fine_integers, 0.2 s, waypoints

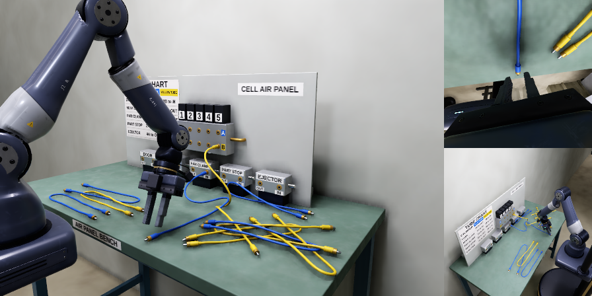R 340 -129 47, -45 -10 -89, 24 -97 -1, 28. Base. Camera -146 -756 390, 76 62 -20, 63 -77 -1
34041,-12869,4679,29834,3584,-7300,2780,0,0,0

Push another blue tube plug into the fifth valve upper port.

33562,-13153,3411,29838,3580,-7299,3380,24,43,-7
